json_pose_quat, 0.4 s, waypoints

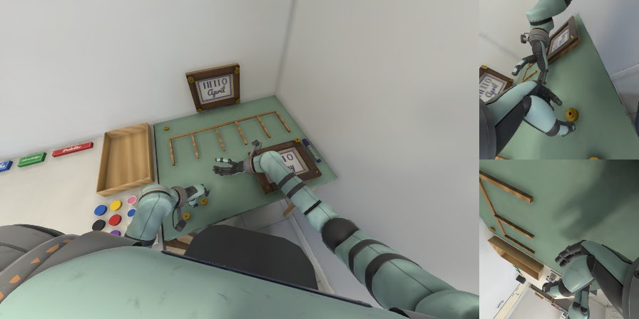R 389 176 86, -11 96 25, -12 24 -96, 44, tips 13 11 105, 18 68 105, 3 68 105. L 258 204 37, 0 0 -100, -88 48 0, 24, tips 13 -14 105, 13 -65 105, 5 -37 63. Base. Head 12 53. Camera 98 17 615, 53 12 -84, 21 -98 -1
{"right": {"position": [0.389, 0.176, 0.086], "rotation": [0.788, -0.611, -0.007, 0.080], "gripper": 0.044, "thumb": [0.013, 0.011, 0.105], "index": [0.018, 0.068, 0.105], "middle": [0.003, 0.068, 0.105]}, "left": {"position": [0.258, 0.204, 0.037], "rotation": [0.003, -0.511, 0.859, 0.001], "gripper": 0.024, "thumb": [0.013, -0.014, 0.105], "index": [0.013, -0.065, 0.105], "middle": [0.005, -0.037, 0.063]}, "base": [0.000, 0.000, 0.000], "head": [0.211, 0.932]}

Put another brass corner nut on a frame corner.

{"right": {"rotation": [0.787, -0.611, -0.008, 0.081], "middle": [0.004, 0.068, 0.105]}, "left": {"position": [0.260, 0.201, 0.012], "gripper": 0.025}}
